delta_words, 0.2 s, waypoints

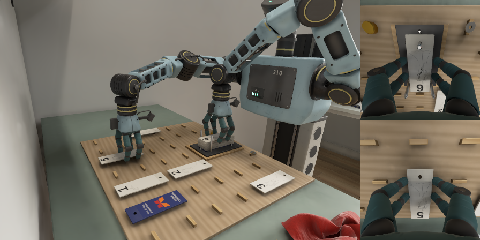R -157 328 646, 0 100 0, 54 0 -84, 44, tips 19 -30 131, 19 30 131, -19 30 131, -19 -30 131. L 146 296 740, 0 100 0, 53 0 -85, 50, tips 19 33 131, 19 -33 131, -19 -33 131, -19 33 131. Base. Camera 357, 1 31 95, 100 -3 0

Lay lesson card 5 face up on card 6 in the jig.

R right 22 up 29 away 8 close 15t500505499i500492498m500492498r500508498 L up 13 near 1 open 6t500503500i500497500m500497500r500503500 B500500500
